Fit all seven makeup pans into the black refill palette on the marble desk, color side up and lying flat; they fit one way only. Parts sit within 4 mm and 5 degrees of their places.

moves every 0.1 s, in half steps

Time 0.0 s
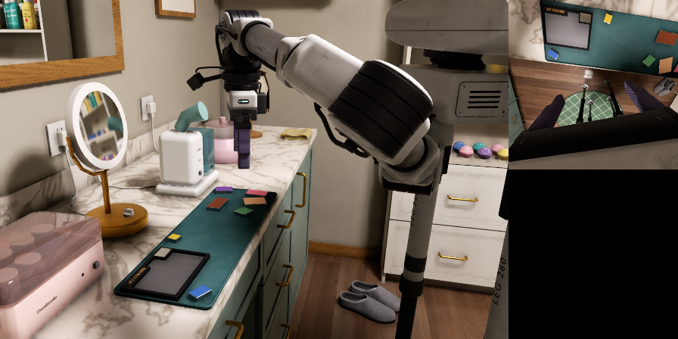C518 R494561447501600500489500599110e535523369

hold
R500502503500502500500
R499508511500504500488
R500522530500514500500
R500538554500524500474
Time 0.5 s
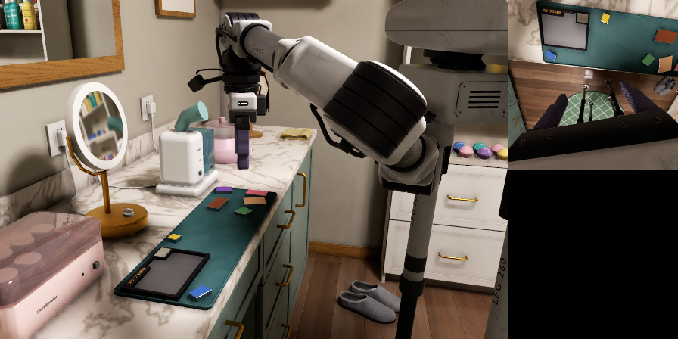C518 R494563450501600500493500600098e533524370

R501554575500532500500
R502562588500538500467
R500564592500540500500
R500564595501542501490e421514564
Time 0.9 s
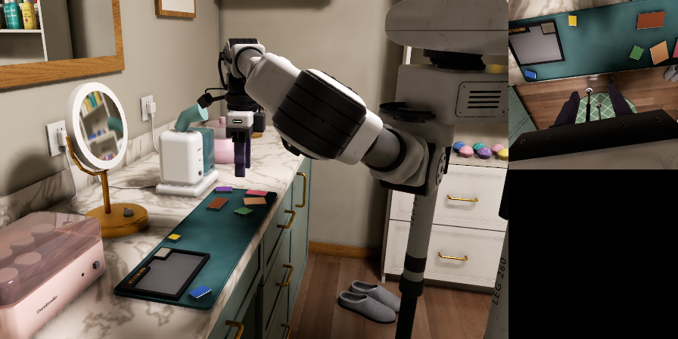C518 R495575466501600499519500598051e518527380

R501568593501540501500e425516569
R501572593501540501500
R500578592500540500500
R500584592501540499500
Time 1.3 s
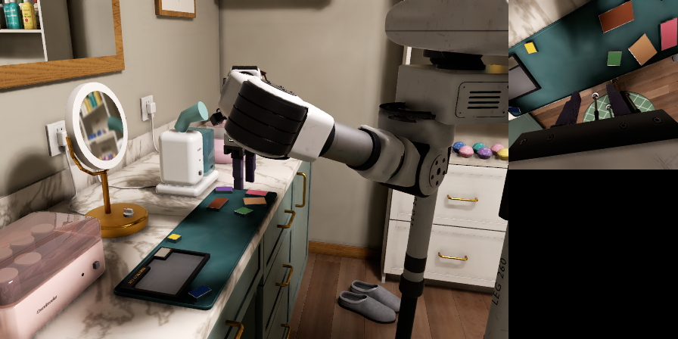C518 R495590485500600499546501589048e502531395

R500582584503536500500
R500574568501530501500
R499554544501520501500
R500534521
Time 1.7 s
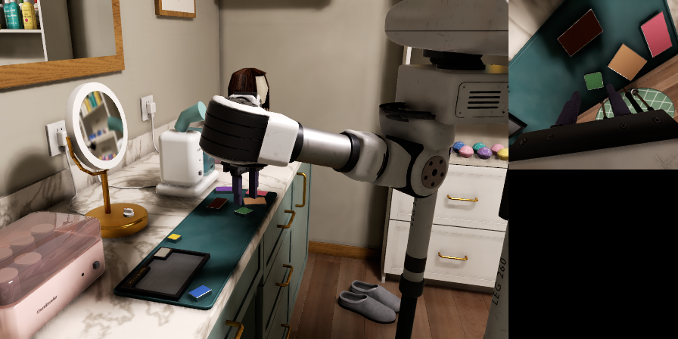C518 R496605499500600499564500577048e492539409

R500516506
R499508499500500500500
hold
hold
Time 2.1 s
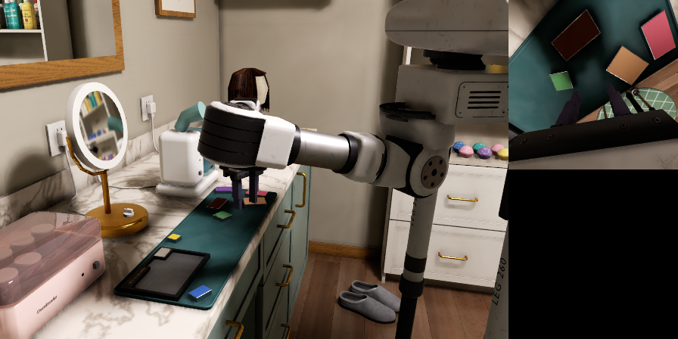C518 R495607500501600500564500576048e492540409

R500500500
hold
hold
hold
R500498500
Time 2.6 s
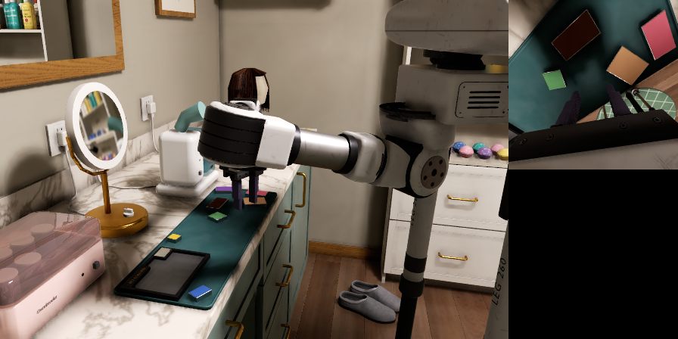C518 R495607500500600500564500577048e492540409

R494494497
R477494486500502500500
R457494477
R442498469500504500500
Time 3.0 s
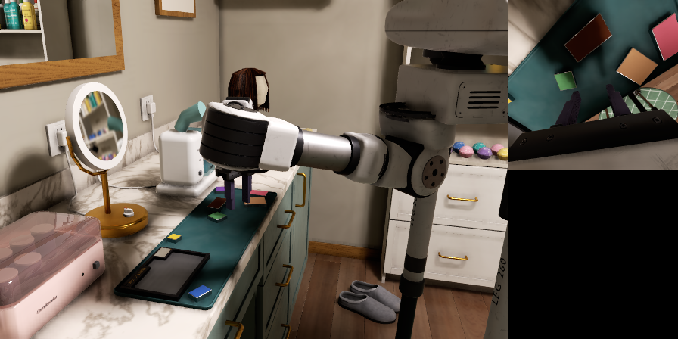C518 R490606497501600500565500576048e493540407

R439500466500504500500
R457508474
R479512489
R494510500
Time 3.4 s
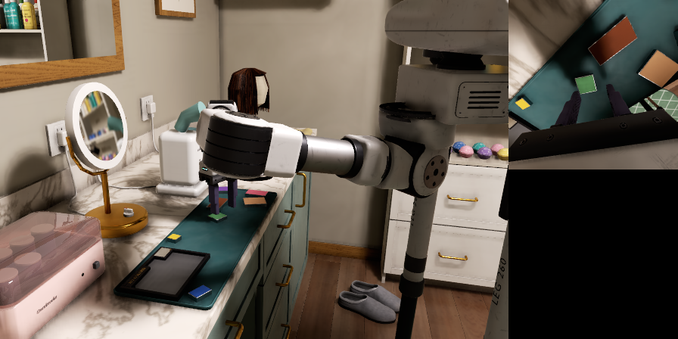C518 R482607493501600500566500575048e494542403

hold
R500502500
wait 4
R496502496
R490504492500502500500
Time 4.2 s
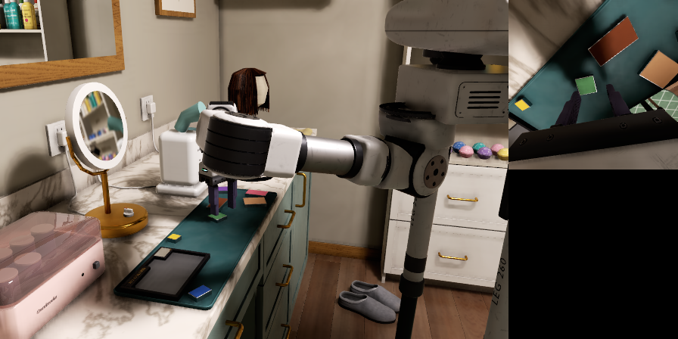C518 R482608492501600500566500575048e494543403

R488508492
R489510494
R493514495
R496514498500500500484
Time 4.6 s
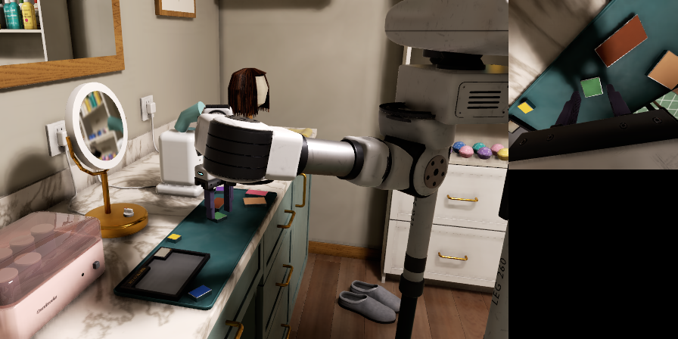C518 R480610491501600500567500574048e494544402

R500510500
R500506500
hold
hold
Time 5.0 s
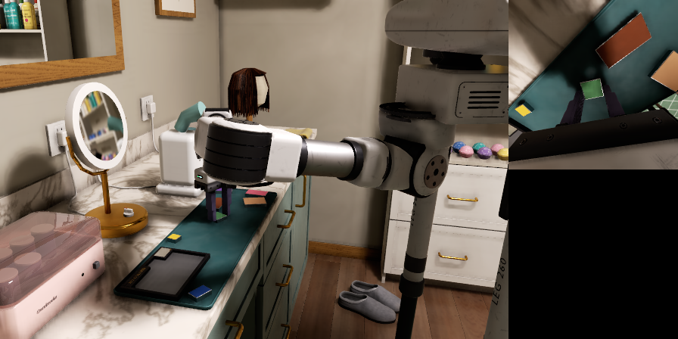C518 R480611491501600500567500574035e494545402

hold
hold
R500500500500500500497
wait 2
R500490500
R500478500
R498464491500498500500
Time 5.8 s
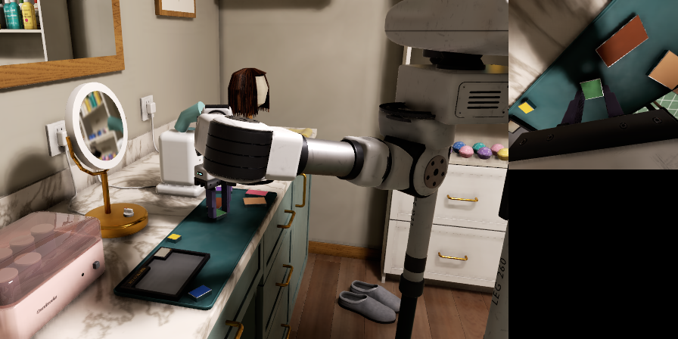C518 R480609491501600500567500574034e494544402

R491458478500494500500
R478462447500488500500
R467470419500480500500
R458484395500474500500
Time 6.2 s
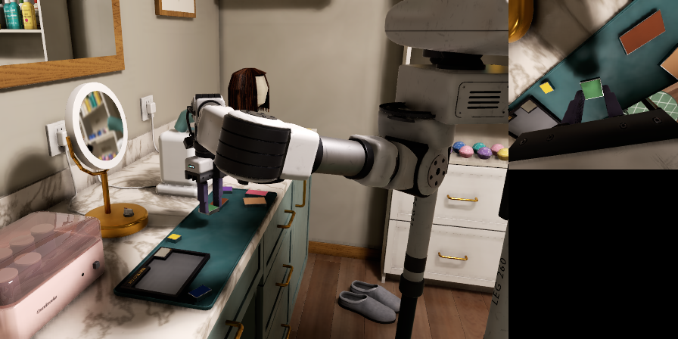C518 R475602479500600500559500581034e499540394

R453494386500472500500
R450500380500472500500
R452502379499472501500
R452502379499472501500
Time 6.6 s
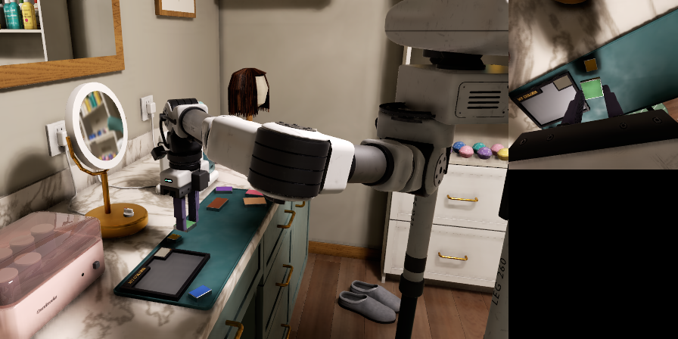C518 R464601455500600500542500591034e511541379

R453504383500472500500
R458512400500476500500
R468520424500480500500
R482522457
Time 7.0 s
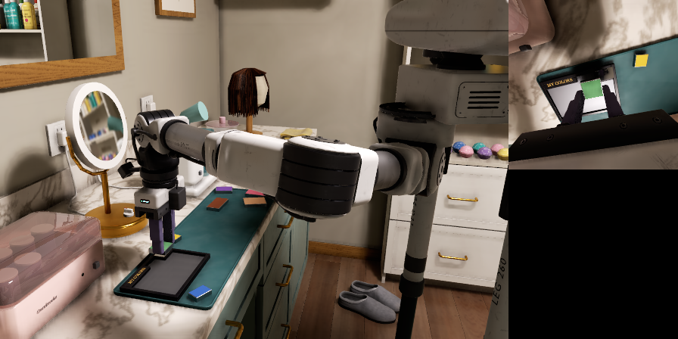C518 R456604436500600501527499596034e519544372

R494518481497496500500
R497512497
hold
hold
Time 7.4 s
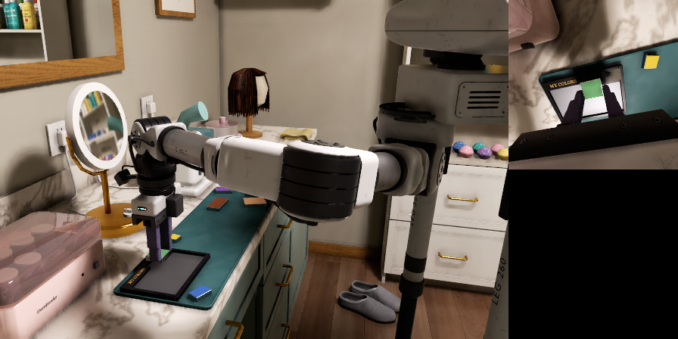C518 R456606435500600499526500596034e520545371

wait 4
R500502500
R500506500501498501500
R499510499
R500510497
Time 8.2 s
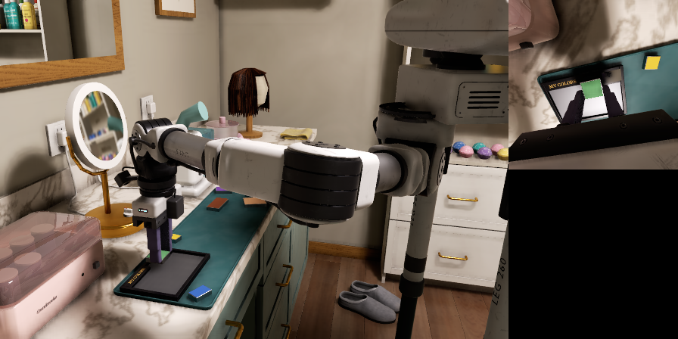C518 R456607435500600500525500597034e520545371

R500508500
R500506500
R499504501
R500504500
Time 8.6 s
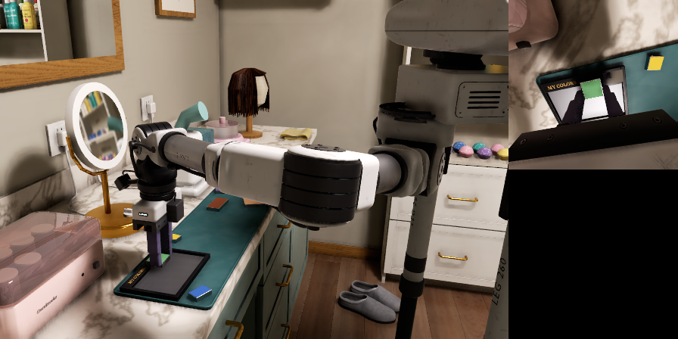C518 R456609435500600500525500597034e520546371

R501504501
hold
R499504501
R496506501
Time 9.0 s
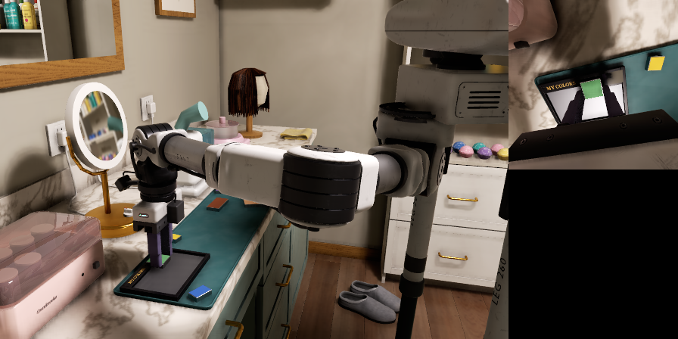C518 R456609435500600500525500597034e520546371

R496506501
R497504500
R500504500
hold
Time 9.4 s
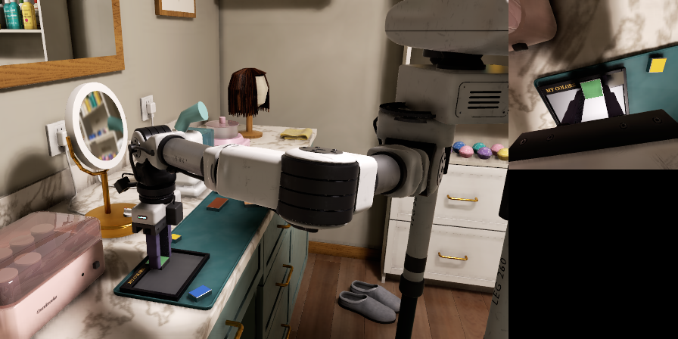C518 R455610435500600500526500597034e519547371

hold
R500500500
hold
hold
hold
hold
hold
R500500500500500500505
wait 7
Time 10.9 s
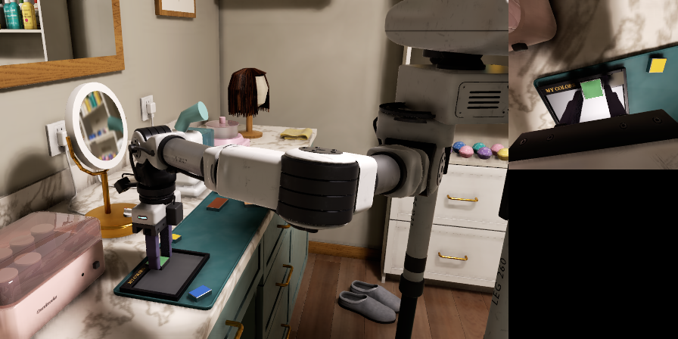C518 R455610435500600500526500597039e519547371

R500490500
R501480504
R510466520
R521460543
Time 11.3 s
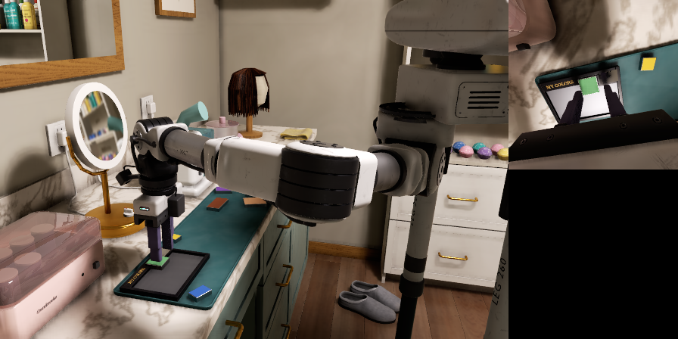C518 R457606438500600500525500597039e519545371

R535464577500502500500
R546474601
R554486616
R557494619500502497503
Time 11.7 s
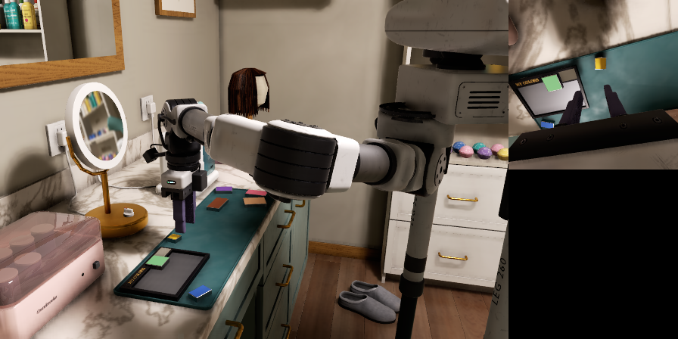C518 R466601458500600500526500596039e513540378

R558498620
R557500621500502500504
R557500621
R557500619
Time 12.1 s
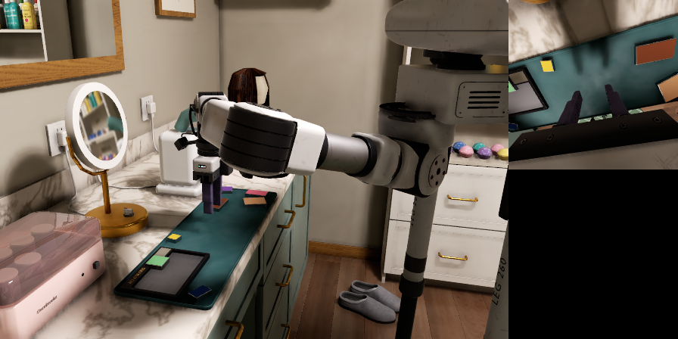C518 R478601483500600499527501596043e501538393

R557500619501502499500
R557500619
R557500621
R555502620
